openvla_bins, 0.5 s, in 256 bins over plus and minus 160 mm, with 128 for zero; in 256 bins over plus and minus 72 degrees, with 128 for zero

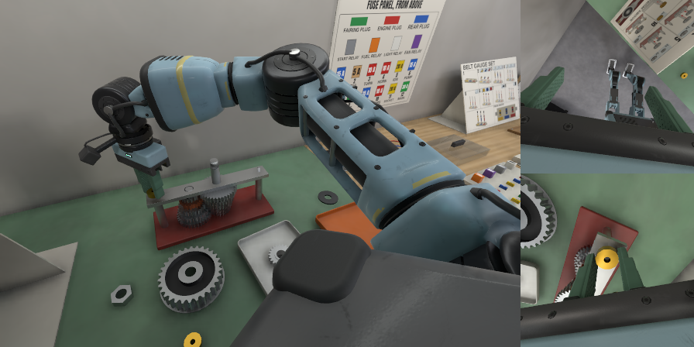R -247 37 559, 0 80 60, -87 -30 40, 29. L -414 139 -32, 0 81 58, 59 -47 65, 110. Base. Head -54 36. Camera 493, 0 -81 -58

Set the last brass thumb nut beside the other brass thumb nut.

128 128 128 128 95 104 0 128 128 128 128 128 128 255 128 128 128 128 128
